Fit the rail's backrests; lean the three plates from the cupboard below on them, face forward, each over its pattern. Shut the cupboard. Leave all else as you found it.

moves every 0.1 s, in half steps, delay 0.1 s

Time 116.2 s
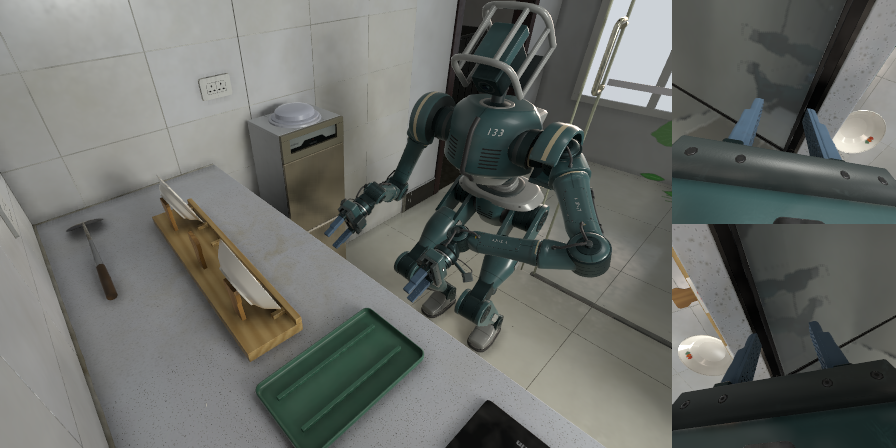C535 R487688489432542440533591527065e552697584 L541691431427541445474409467050e641651419

R480420579482494506536e473472588 L570476556524512560500
R479416581481494505500 L580470560521514560500
R476416581482496503500 L594462562518518558500e597504519
R476416581480498502500 L604458563513522554500e594486517
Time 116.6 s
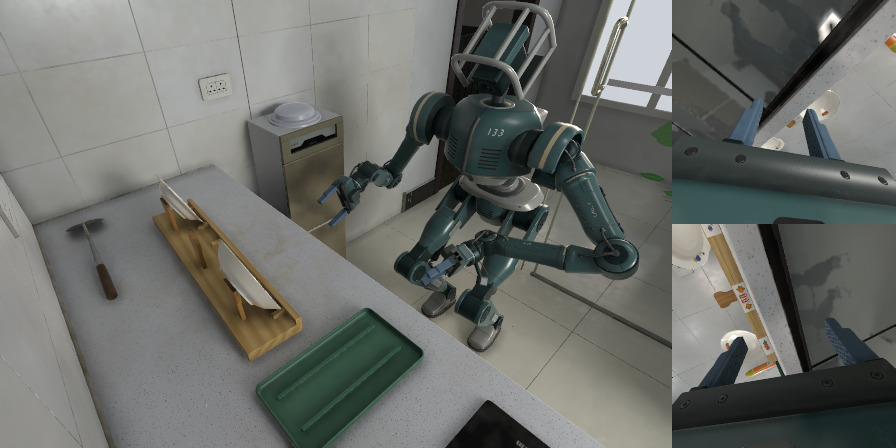C535 R483671506433531432528595515101e548692602 L555686442411515457509413451050e662657422

R476416578482500501500 L606456560506524546500e587474516
R474414577484502500500 L610454558501524540500e584462516
R474416577487504500500 L611452553496526533500e577446516
R474414580487508500500 L614452550493528528500
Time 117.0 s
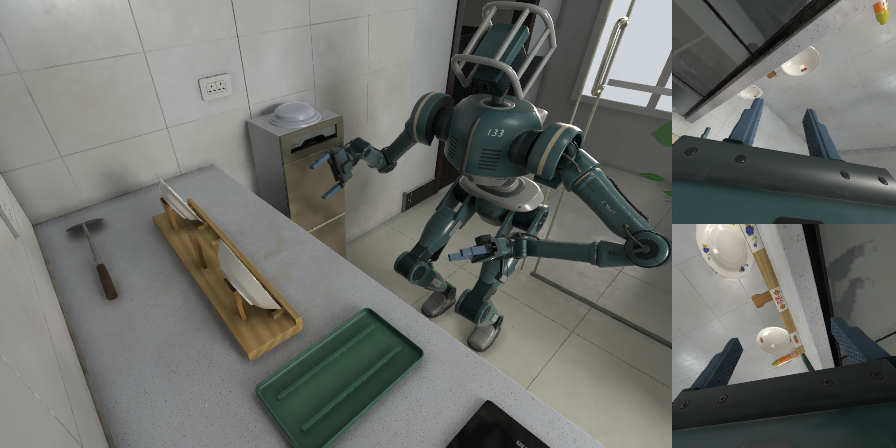C535 R478653523434521428527596503110e544683617 L578676455405485473529424442050e682651425

R477414579486512502500 L615452549491530521500
R477414579489514504500 L609454547491530518500
R480412582489516507500 L590462539492524514500
R483412581491518508500 L566474527492518509500
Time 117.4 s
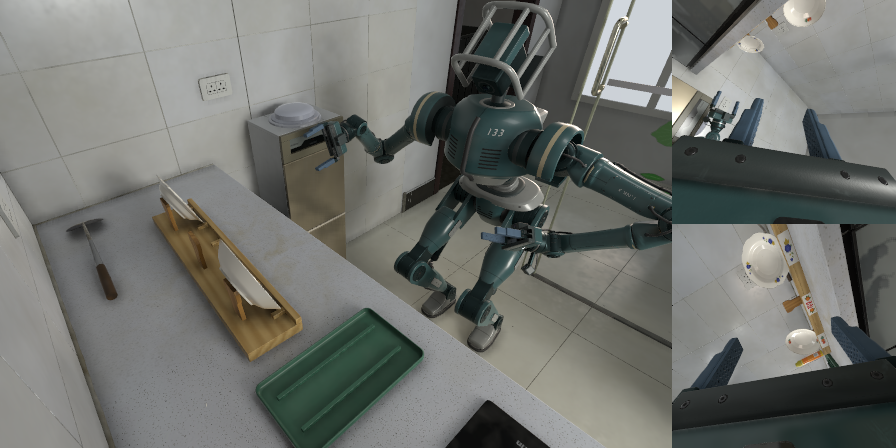C535 R473634540428514432526596492110e543676624 L603666466405468495528426439050e698634430

R485414583493518512500 L537486514495510506500
R487418580493518515500e492486509 L510496503497504503500
R491434565494516513500 L500500500
R496454546495512509500
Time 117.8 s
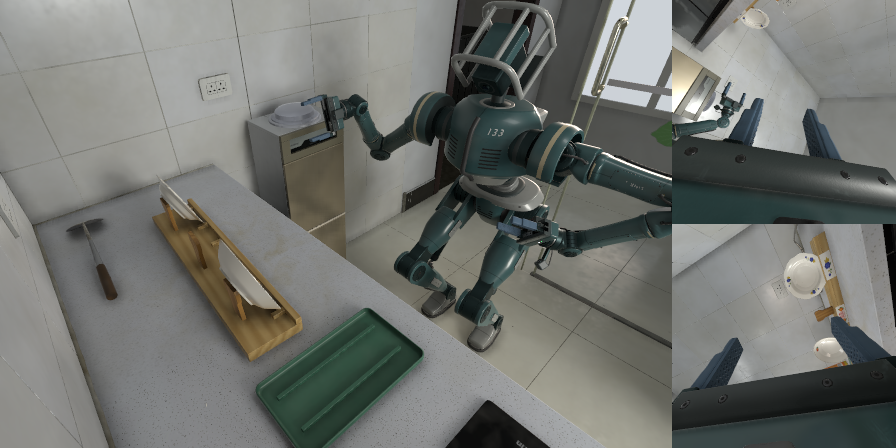C535 R470615558419503441516597483110e541673626 L612662470407464504526425439050e702627433

R497474526498508506500
hold
hold
hold
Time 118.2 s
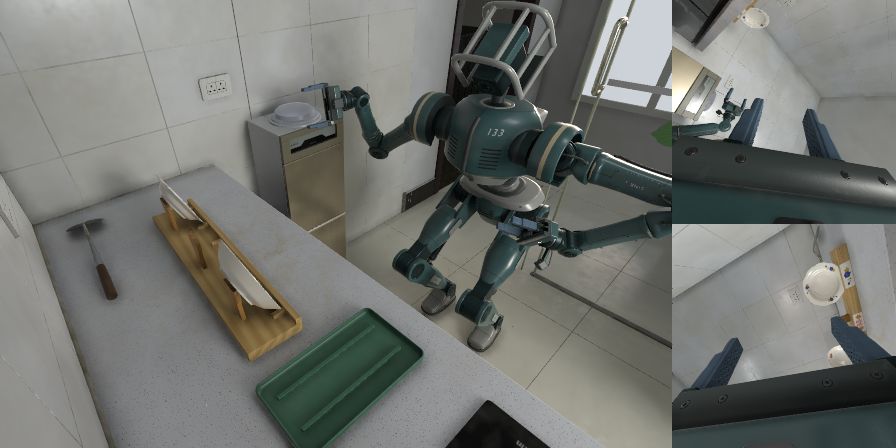C535 R469608564416499446511598481110e540672627 L612662470407464504526425439050e702627433

hold
B501501501
B508503508
B521507520
B535512533
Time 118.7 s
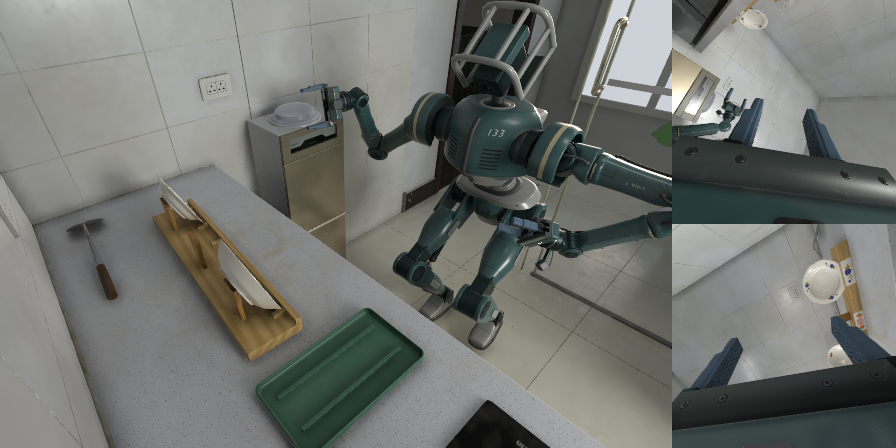C535 R468608560417498444511598481110e539672625 L612662468407464503527425440050e702627432

B545517543
B551520549
B553521551
B550520549
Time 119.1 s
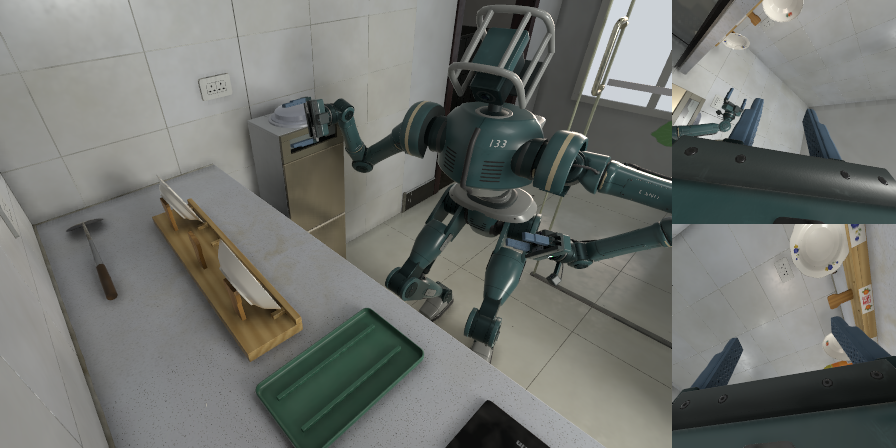C535 R456608514426498432514598483110e515672587 L613662445407464489536425444050e707627423

B542516541
B531511530
B517506516
hold
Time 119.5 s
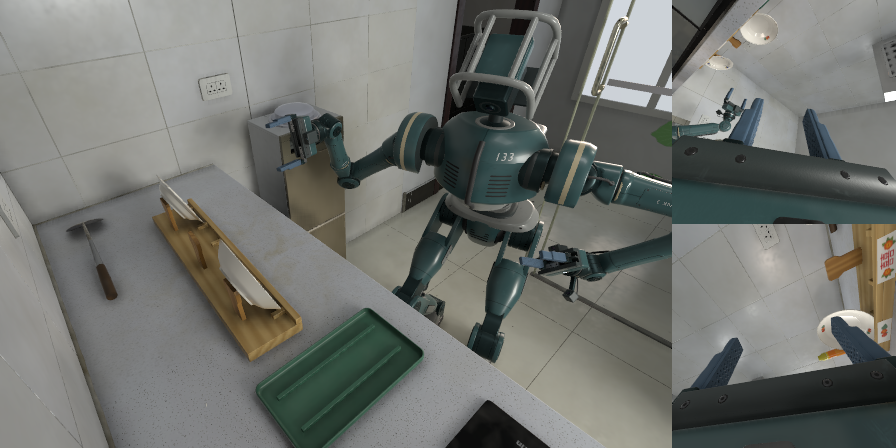C535 R452609485433499426515598484110e505672566 L615662431409464480541425448050e711627419

hold
hold
hold
hold
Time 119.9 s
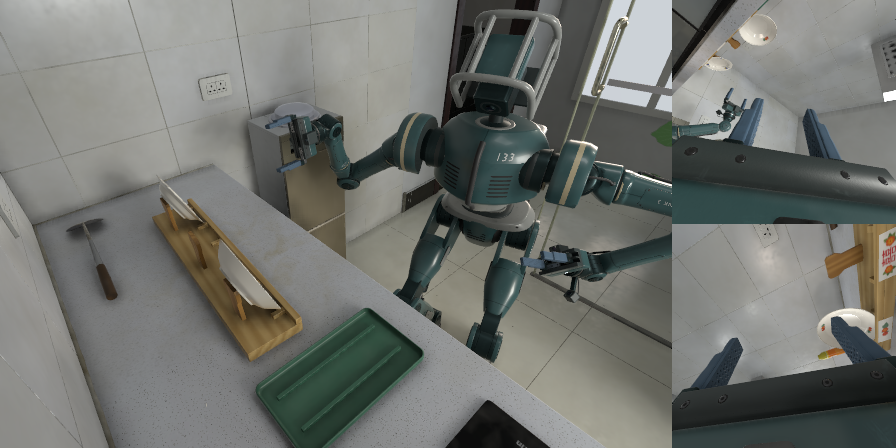C535 R453608486433498426515598484110e505672564 L615662431409464480541425448050e711627419

hold
R500508500e500508500 L500508500e500508500
R500520500e500520500 L500520500e500520500
R500532500e500532500 L500532500e500532500
R500544500e504542499 L500544500e499542498
R500550500e507550500 L500552500e498550497
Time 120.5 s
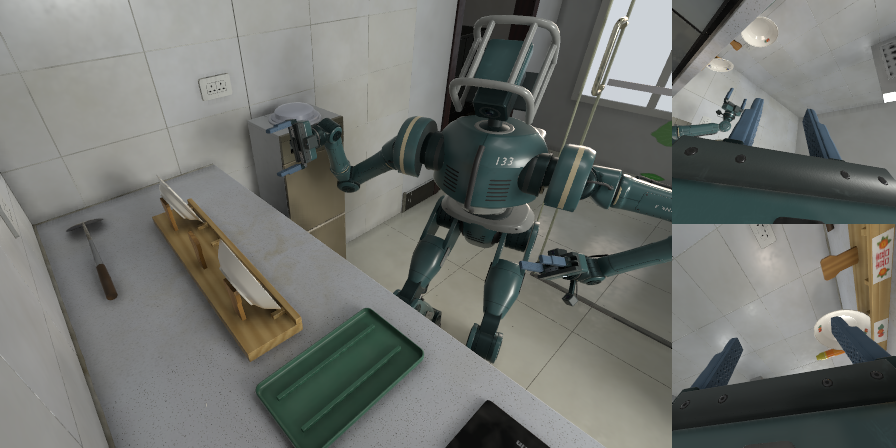C535 R453613485433498426515598484110e505677564 L615666431409464480541425448050e711631418

R500548500e504548499 L500548500e498548497
R500544500e502544499 L500542500e500542500
R500540500e500540500 L500540500e500540500
R500540500e500540500 L500540500e500540500
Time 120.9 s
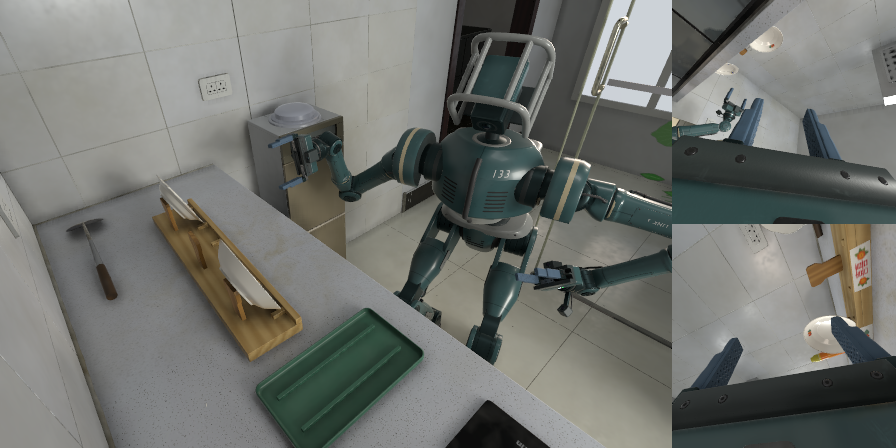C535 R453623485433498426515598484110e506687564 L615677431409464480541425448050e711642418

R500540500e498538501 L500538500e500538500
R500542500e500542500 L500542500e500542500
R500540500e497540500 L500540500e501540502
R500542500e500542500 L500542500e500542500
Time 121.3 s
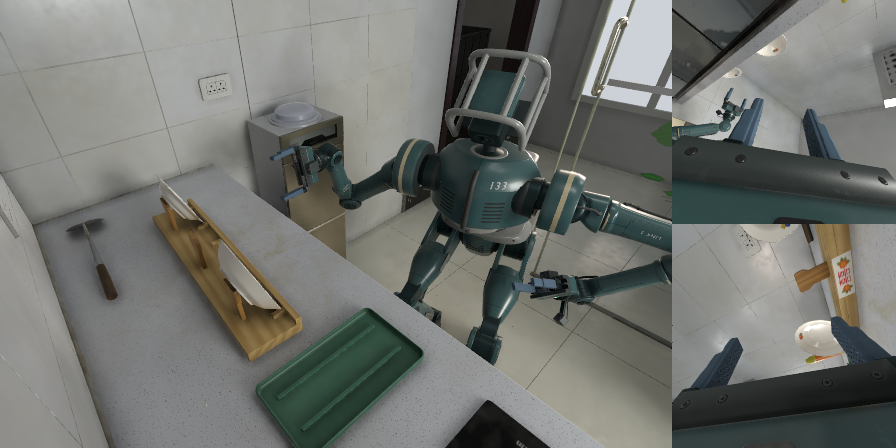C535 R453632486433498426515598484110e506696564 L615686431409464480541425448050e711651418

R500542500e500540500 L500542500e500542500
R500536500e496538501 L500536500e501538502
R500526500e488528501 L500526500e505528506
R500514500e490516500 L500514500
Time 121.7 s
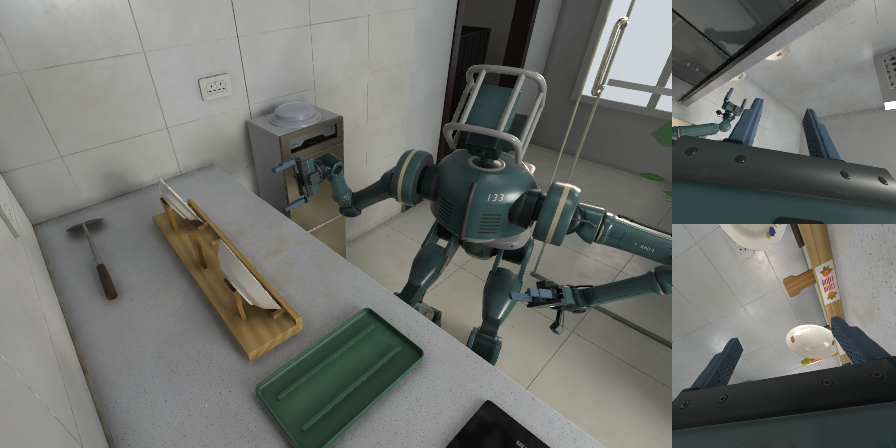C535 R453641485433498426515598484110e506705564 L615694431409464480541425448050e711659418

hold
hold
hold
hold
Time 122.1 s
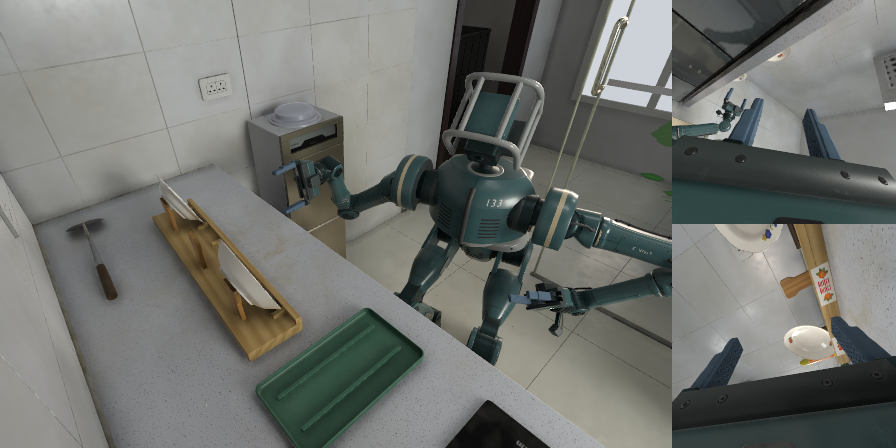C535 R453642485433498426515598484110e505707564 L615696431409464480541425448050e711661419

hold
E490498
E467493
E435486
E402479
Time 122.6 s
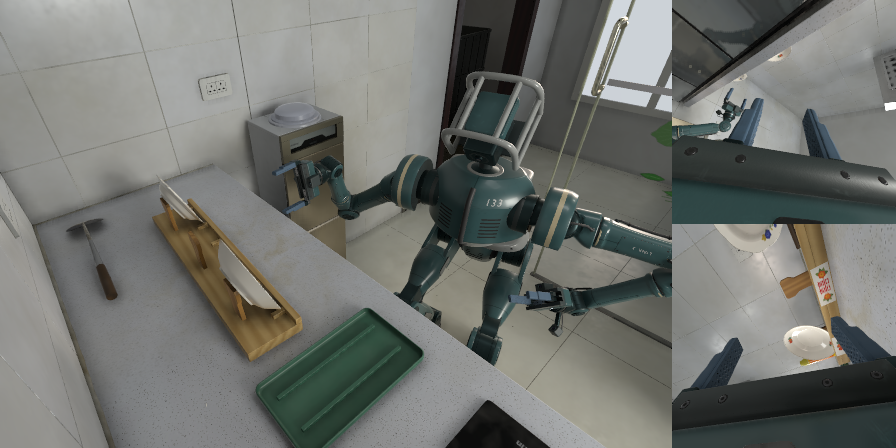C535 R453642485433498426515598484110e505707564 L615696431409464480541425448050e711661419

E375473
E359470
E353468
E359470
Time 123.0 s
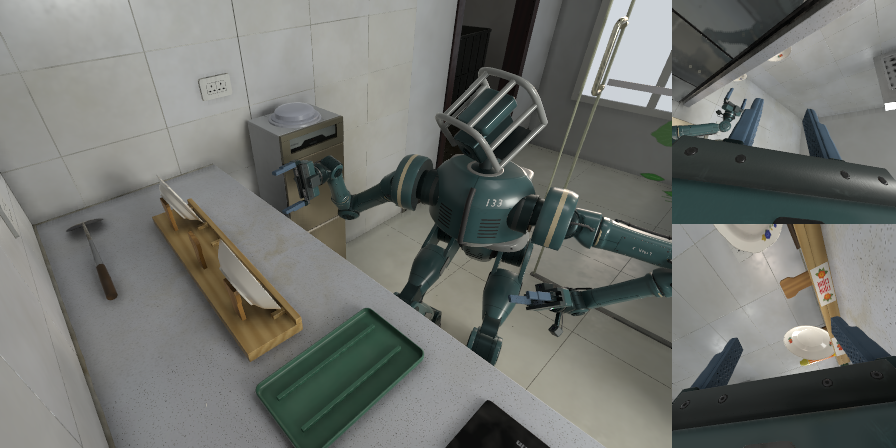C535 R453642485433498426515598484110e505707564 L615696431409464480541425448050e711661419

E376473
E405480
E441487
hold
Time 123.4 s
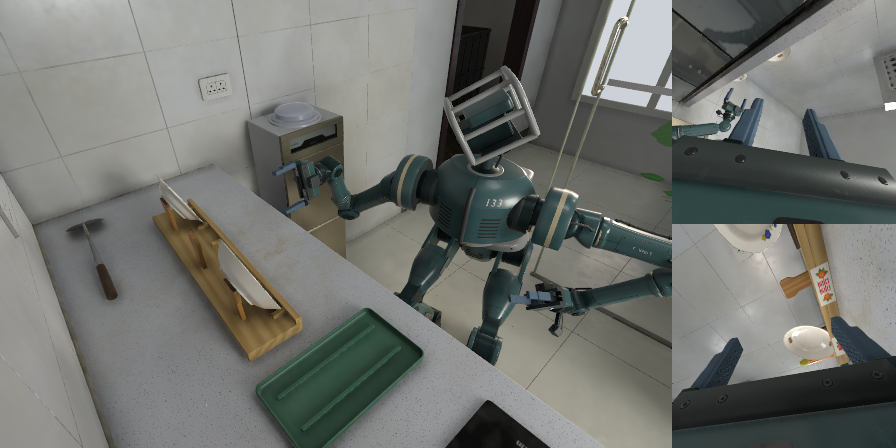C535 R453642485433498426515598484110e505707564 L615696431409464480541425448050e711661419

hold
hold
hold
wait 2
R497510521503502497500
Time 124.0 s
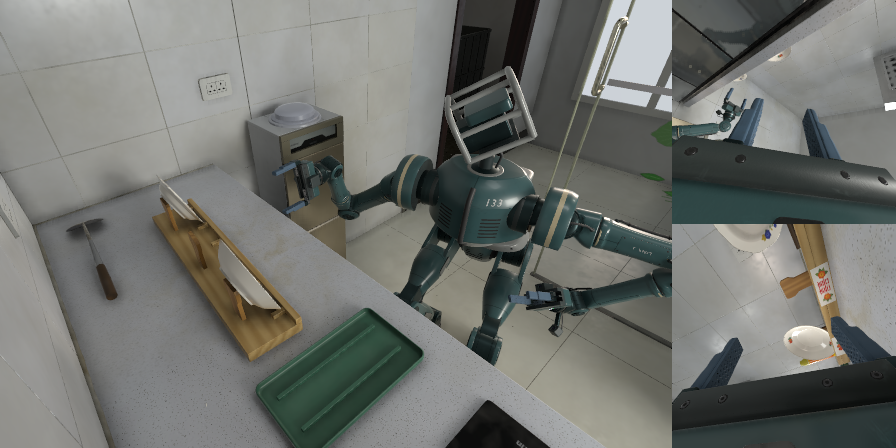C535 R453643485433498426515598484110e505707564 L615696431409464480541425448050e711661419

R495522545509504496500
R490534568515504492500
R484542584520506489500
R474546595526506487500
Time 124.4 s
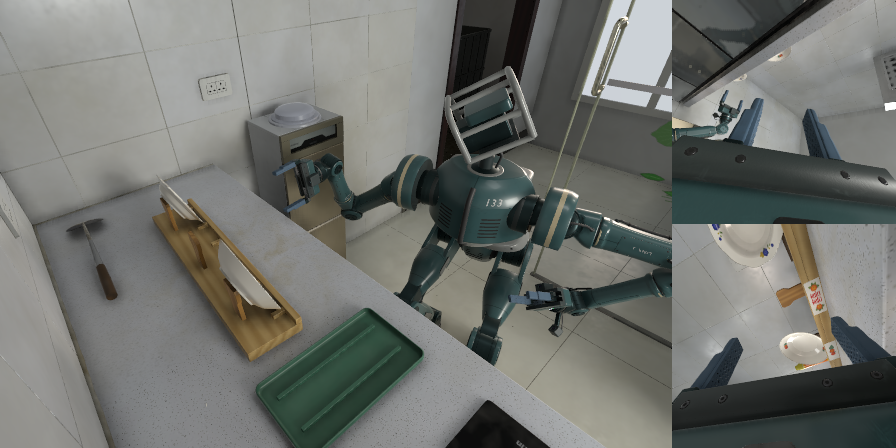C535 R452647494431505427518598490110e509709566 L615696431409464480541425448050e711661419

R464548594528504489500
R449552585531504490500
R438556575532504490500
R430558559529504491500e498474525
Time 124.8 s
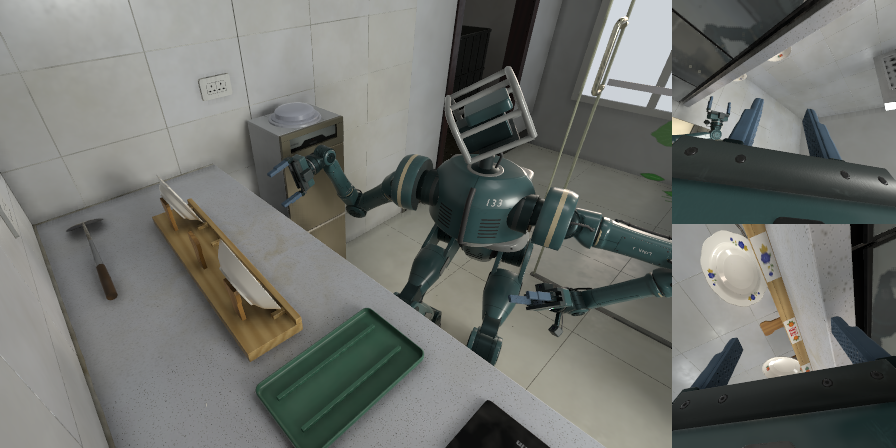C535 R444657514430525433526596509110e514708571 L615696431409464480541425448050e711661419

R428560543525502492500
R439552530519502493500
R457536517513502495500
R477518508
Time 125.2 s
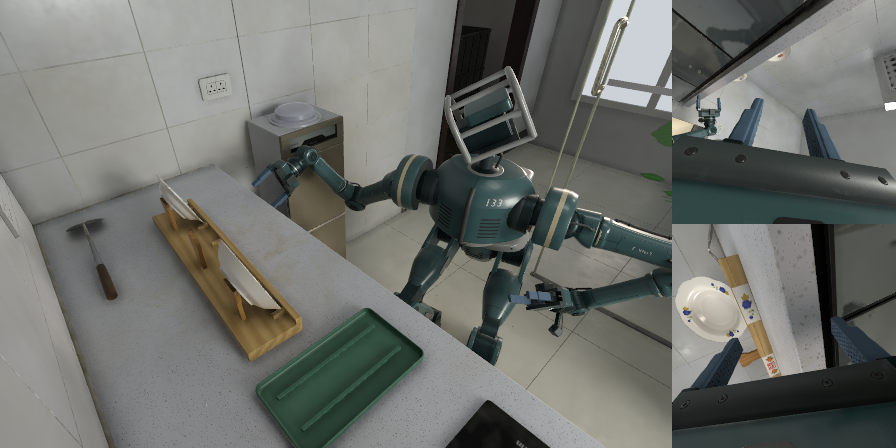C535 R430669524432541440532591526110e513704575 L615696431409464480541425448050e711661419

R492506502
hold
hold
hold
hold
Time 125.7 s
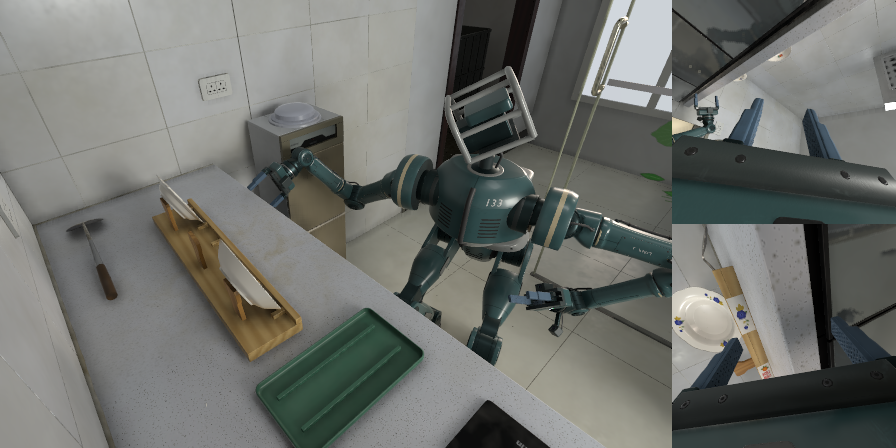C535 R427672525432544442533590529110e512703576 L615696431409464480541425448050e711661419

R502498501
hold
hold
hold
R484502487
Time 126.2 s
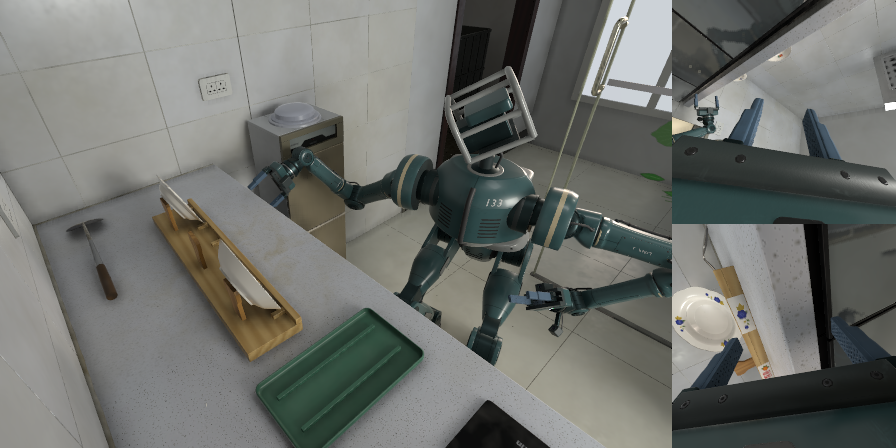C535 R427671525432544442533590528110e512703576 L615696431409464480541425448050e711661419

R471502476
R471502474
R474504478
R480506484
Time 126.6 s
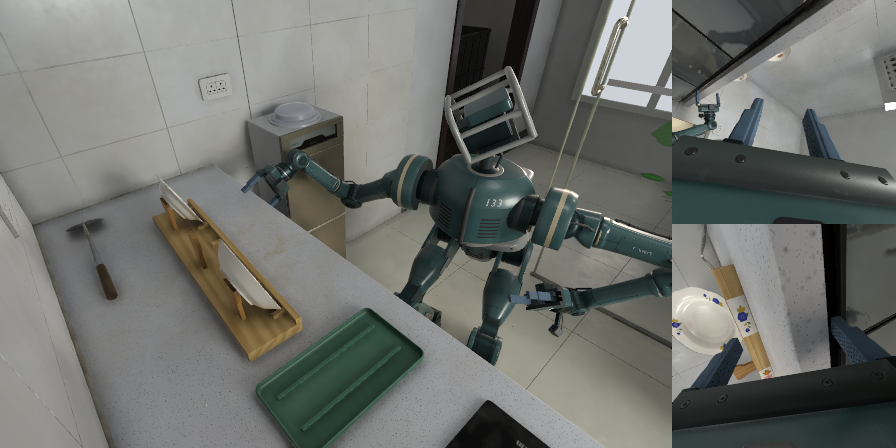C535 R422672521432544442533590528110e509701575 L615696431409464480541425448050e711661419

R487508489
R494514493
R500516500
R513512509500494500500
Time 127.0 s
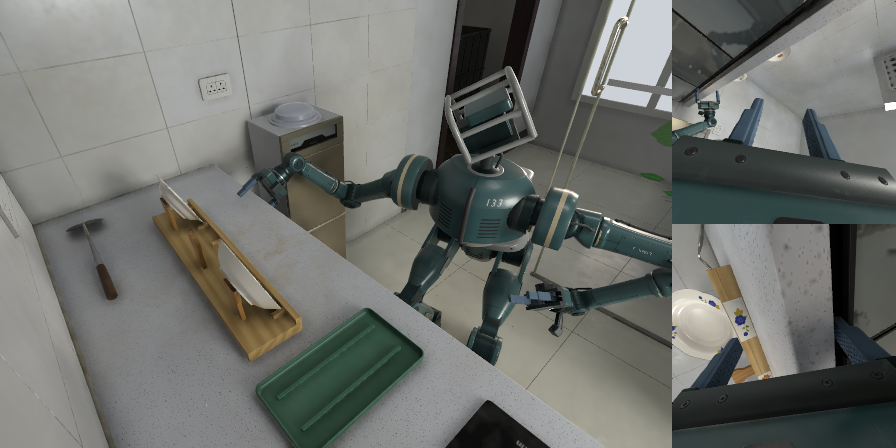C535 R419674519432544442533590528109e508700574 L615696431409464480541425448050e711661419

R525510518502490500500
R536512528503488495500
R540512535506486492500e520502516
R544514545510486489500
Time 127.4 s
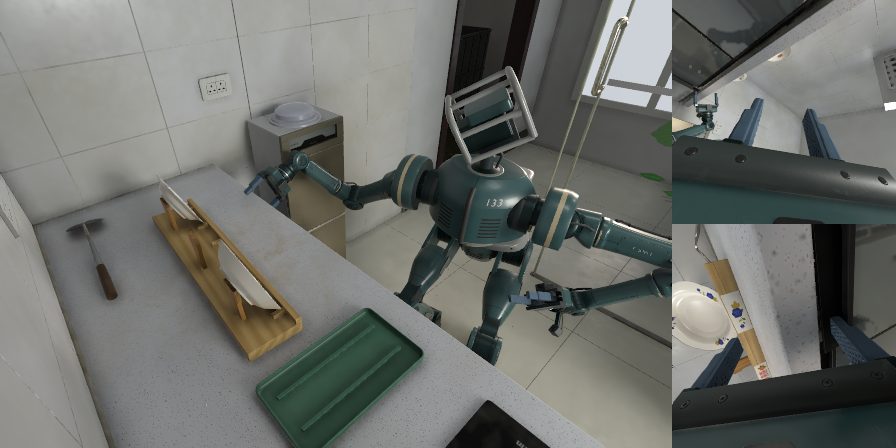C535 R425674523436544437531590531109e511702574 L615696431409464480541425448050e711661419

R548514552512490489500
R542514551512494489500
R532514544510500489500
R515512527
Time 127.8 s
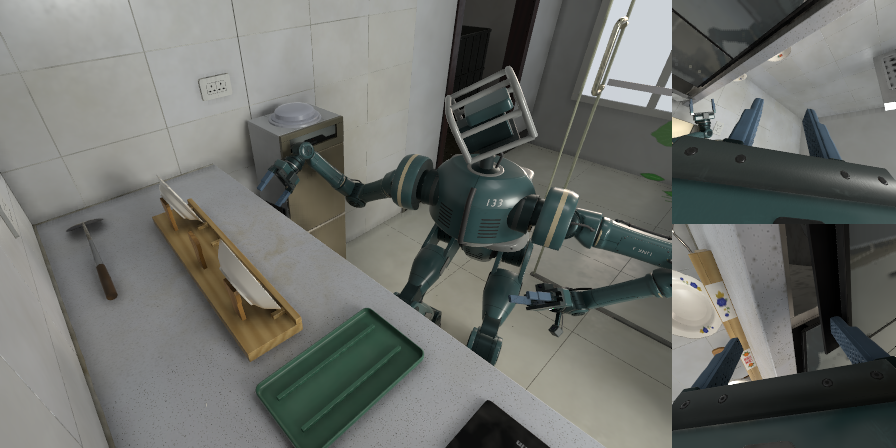C535 R434675532445552435533585541109e514702578 L615696431409464480541425448050e711661419

R503510514
R500510506501506496500
hold
R500508506
R501492514499510496500
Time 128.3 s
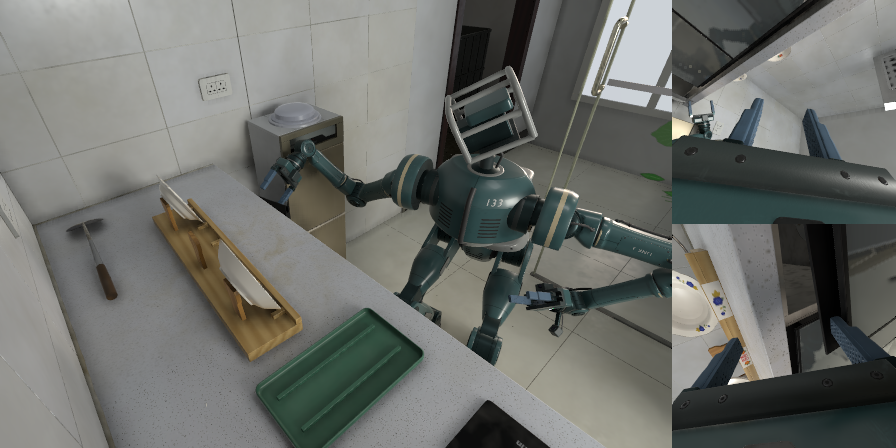C535 R436675534446553435533585542109e515702579 L615696431409464480541425448050e711661419

R504474517500512498500
R495456505496516501500
R484442487495518503500
R475476467498512500500
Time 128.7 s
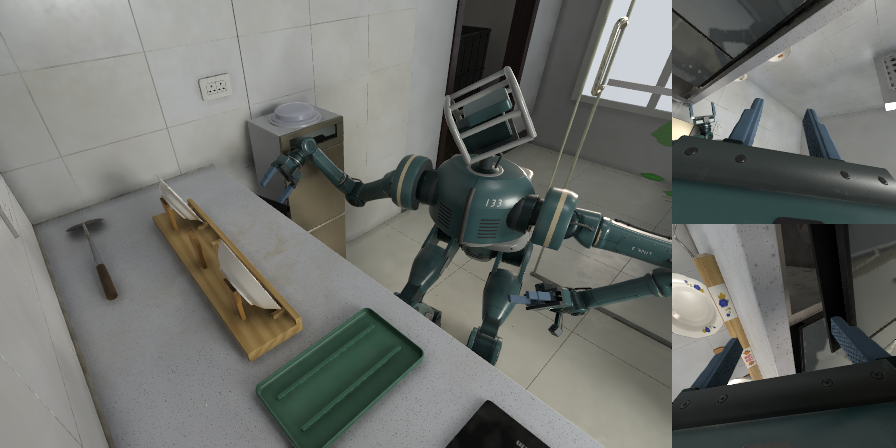C535 R436670536443552436534585539110e513700579 L615696431409464480541425448050e711661419

R469498458500508500500
R470506454500506500500
R472512455e488486501
R480528468500502500500
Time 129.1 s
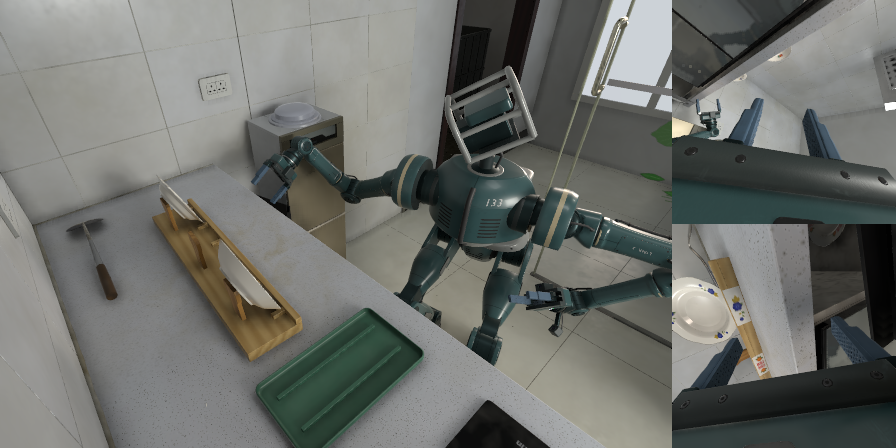C535 R430668527439552439536586536110e509697578 L615696431409464480541425448050e711661419

R490542486500504500500
R508532515501510498500
R524516537503516495500
R531508550506520492500
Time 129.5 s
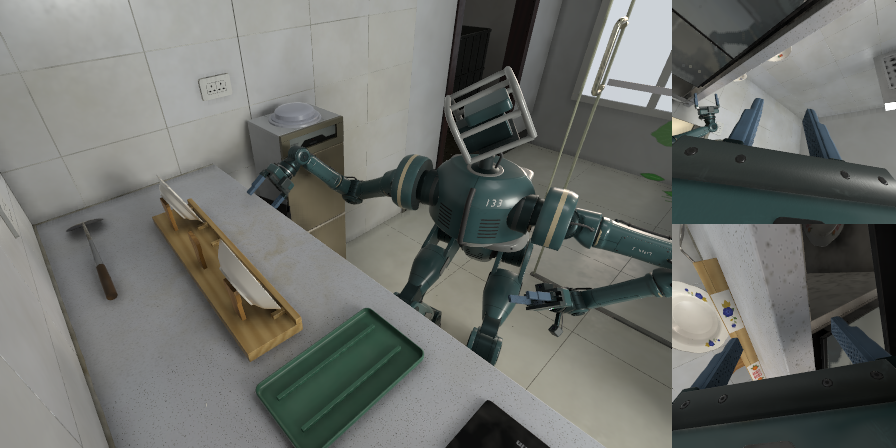C535 R428674524437552442538585535110e511698578 L615696431409464480541425448050e711661419

R532510554511520487500
R527512557516522480500
R523514558518522473500
R521516561517522471500e497466519
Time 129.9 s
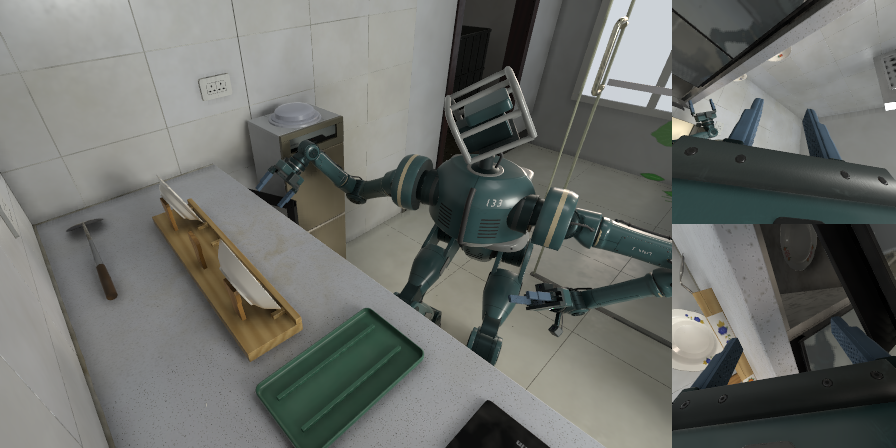C535 R434676536435562456551578535110e515699581 L615696431409464480541425448050e711661419

R519516559515520471500
R516514556513518476500
R512510548510516481500e502476516
R507506529505510488500e506482515
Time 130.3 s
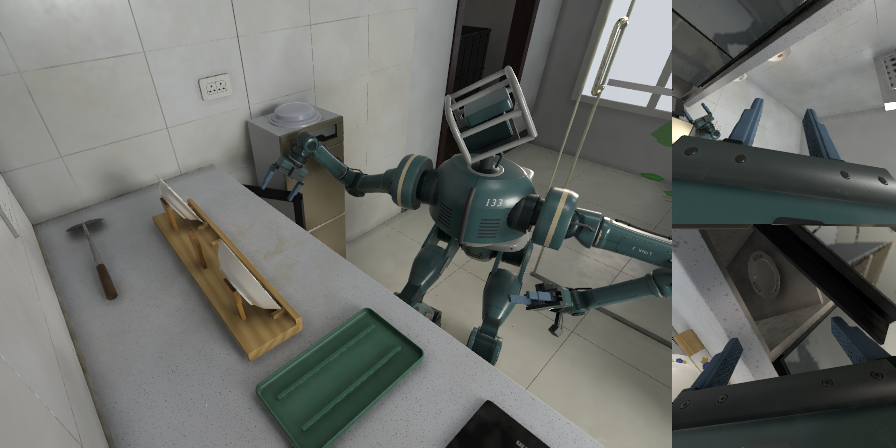C535 R438679548444579474571562534110e514693584 L615696431409464480541425448050e711661418

hold
R500500500
hold
R500498498
R499484486
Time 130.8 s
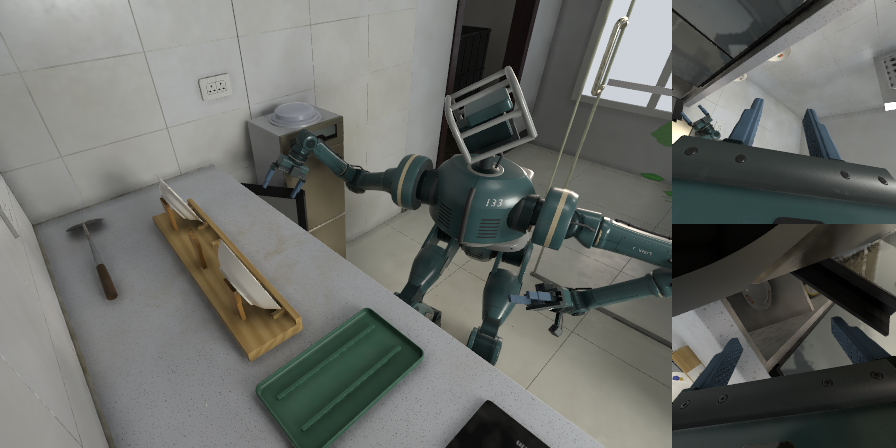C535 R439680552447582478576557532110e515690586 L615696431409464480541425448050e711661419

R501468473
R519456468e485468506
R539456467500494502460e497472511
R546484460507476511460e515502511
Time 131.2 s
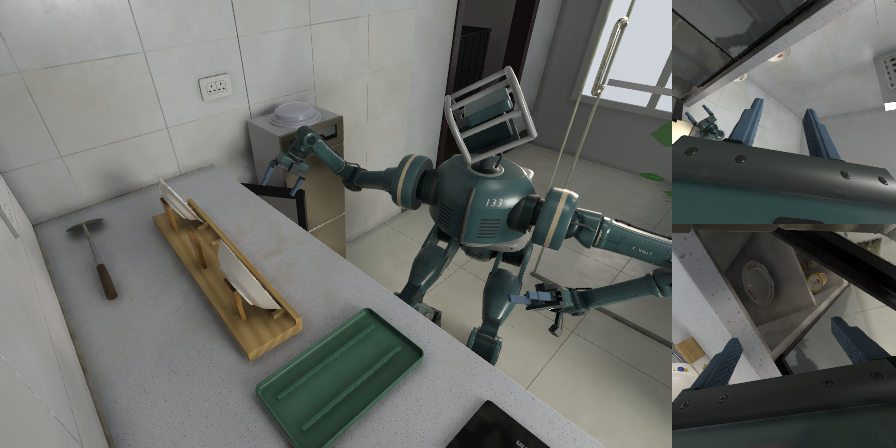C535 R441674547447582478576557532110e511686586 L615696431409464480541425448050e711661419

R540516453512456522460
R535542450517444529460
R531552449520440532460
R529562450523438533460
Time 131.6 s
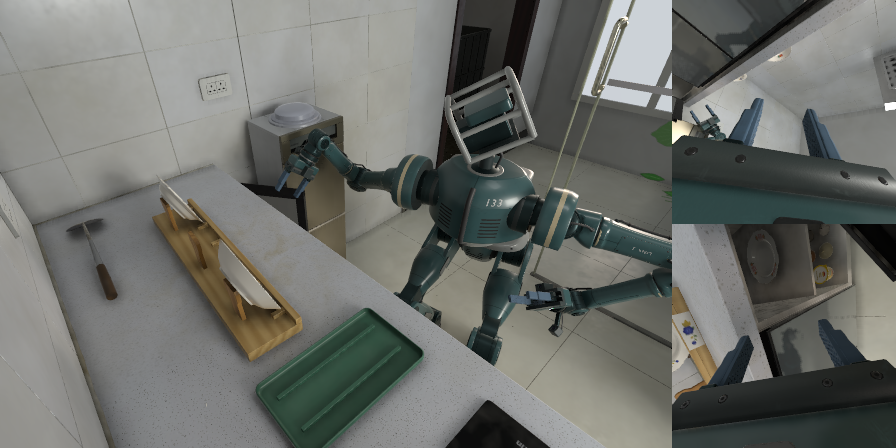C535 R450676538443576470555563555077e518691588 L615696431409464480541425448050e711661419

R529570451528440536461
R526578456532442537500e579540503
R523584459536444538500e581530504
R520592464538450538500e577522503
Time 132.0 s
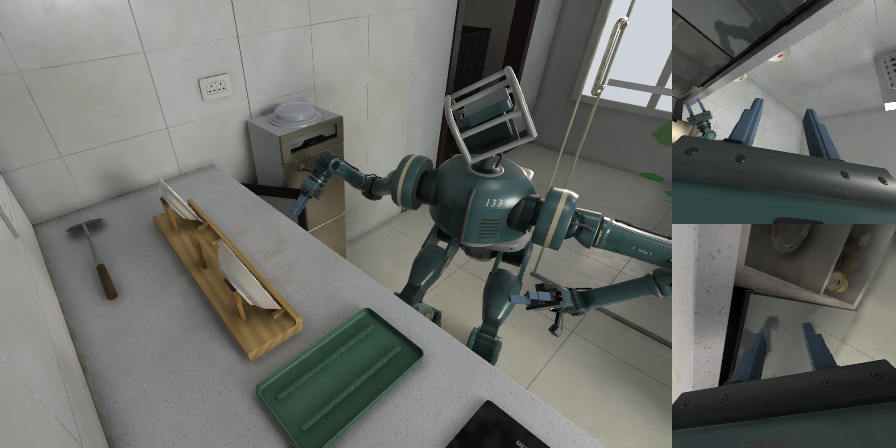C535 R456691527440568458507556582041e533701588 L615696431409464480541425448050e711661419

R517596469540454537500
R513580476536464530500
R509558485526474520500
R504530493513486511500
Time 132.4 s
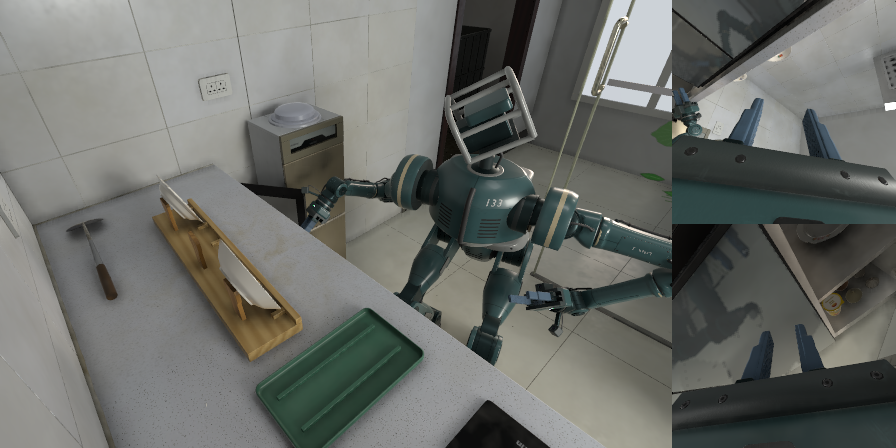C535 R459710521437565456466528590029e547704588 L615696431409464480541425448050e711661419

R502510500505496503500
hold
R500500500
B500500499
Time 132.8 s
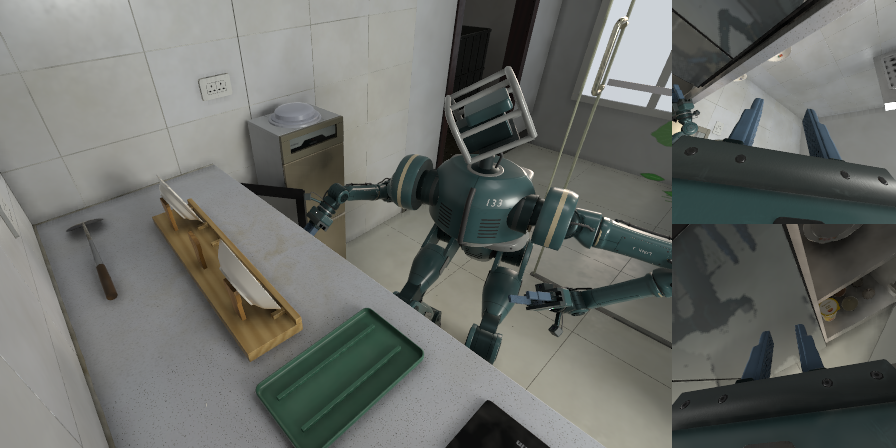C535 R460714520437564456459520589029e549704589 L615696431409464480541425448050e711661419

B508499492
B522498479
B538496465
B549495455
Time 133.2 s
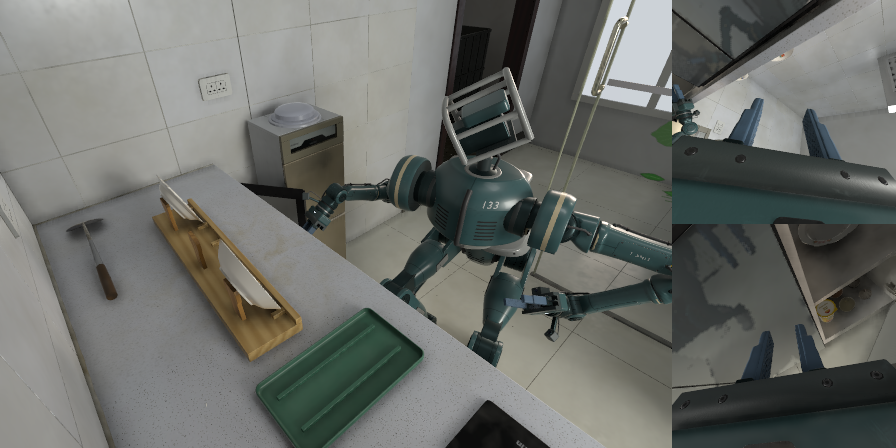C535 R457714521435564459463521591029e549704587 L608696426408464484539425446050e706661413

B555494449
B556494447
B551494452
B543495459
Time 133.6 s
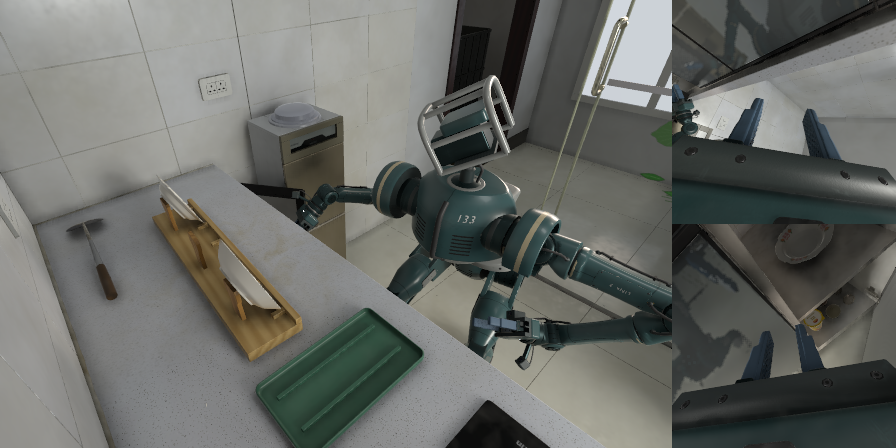C535 R445714526430564469477521595029e546704578 L580696410407464498530425441050e676661382

B530497471
B514499486
hold
hold
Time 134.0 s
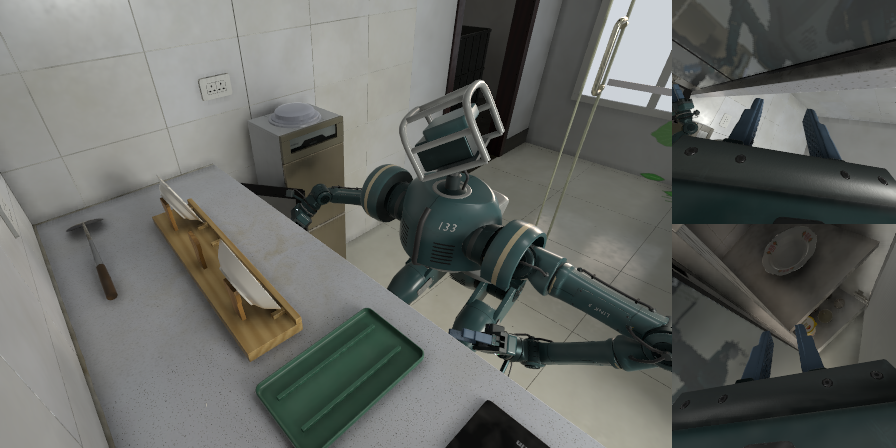C535 R440714530428564475484521597029e544704572 L566696403407464505526425439050e656661365

hold
hold
hold
R478510514501510502500
